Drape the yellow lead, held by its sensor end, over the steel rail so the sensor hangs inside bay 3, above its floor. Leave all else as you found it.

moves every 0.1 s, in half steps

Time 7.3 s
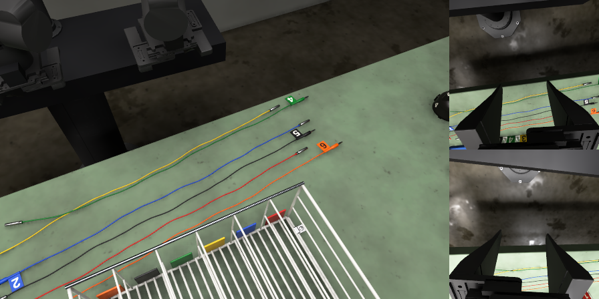C557 R409623369501600500593499538075 L471612383500600499593500536075

L500500500500500500460
L520506494498486495460
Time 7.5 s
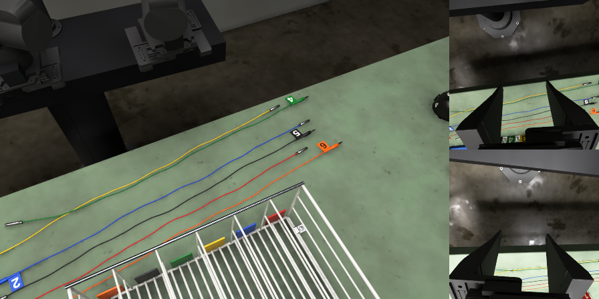C557 R409623369501600500593499538075 L471612383500600499593500536061

L552516481494464489460
L580526471492438483465
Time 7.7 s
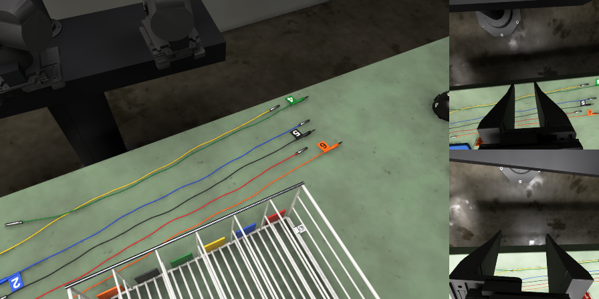C557 R409623369501600500593499538075 L475612382501600499591499542022

L599532467492418479500
L604532466490404478500
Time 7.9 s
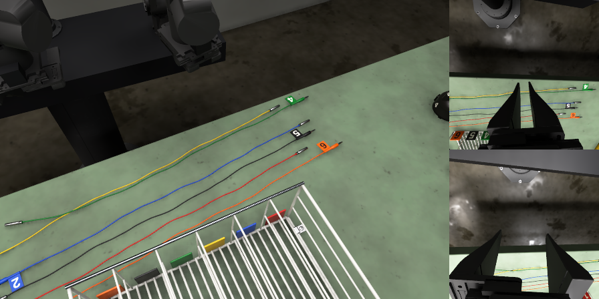C557 R409623369501600500593499538075 L482615381506600499581496559015

L600530471490396478500
L595526471488392477500
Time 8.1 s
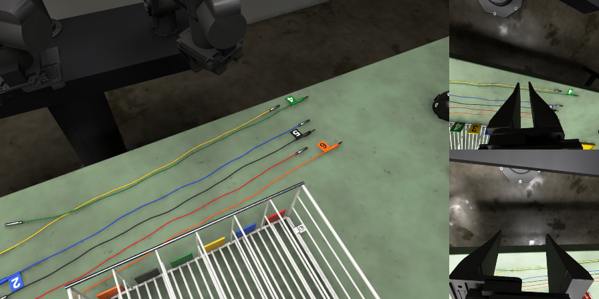C557 R409623369501600500593499538075 L489617379511599499564494576015

L591524472486390477500
L591524470484388476500
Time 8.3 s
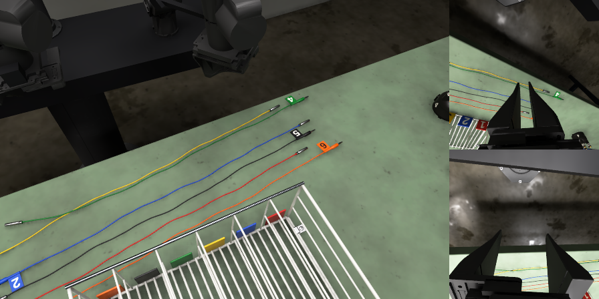C557 R409623369501600500593499538075 L495619378515599500543493590015

L590528467484386476500
L591538465484386476500
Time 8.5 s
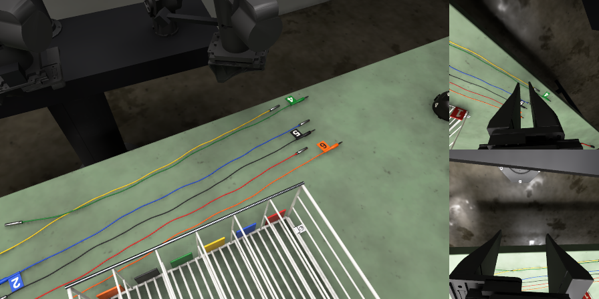C557 R409623369501600500593499538075 L501621377520598502519494598015

L590548463484384478500
L586564463484386478500
